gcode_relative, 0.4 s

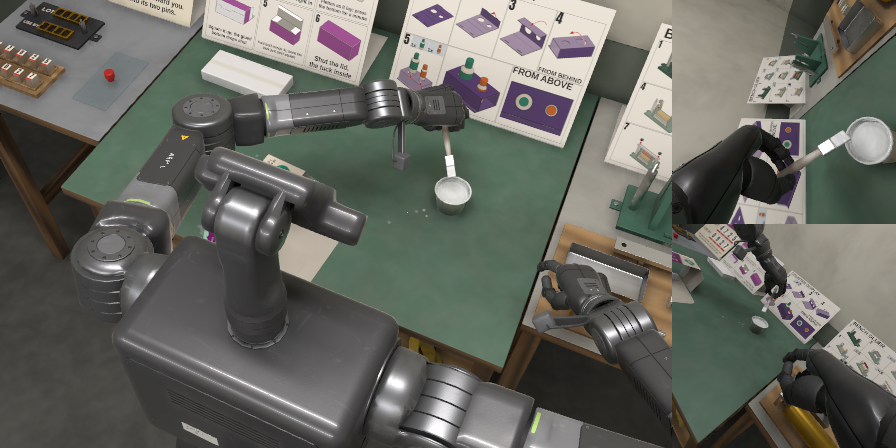R 389 -319 937, 16 15 -98, 89 40 21, 0, tips 32 78 95, 29 110 121, 5 40 64, -10 38 59, -22 37 54. L 680 -22 954, 55 5 -83, -44 86 -24, 8, tips 15 -35 124, 24 -58 125, 7 -58 124, -10 -42 56, -22 -42 51. Base. Camera -314 -233 1976, 54 24 -81, 42 -91 1

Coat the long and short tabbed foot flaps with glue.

T2 G91 G1 X-4.6 Y11.7 Z-4.2 A-1.7 B4.7 C8.8 S0.0
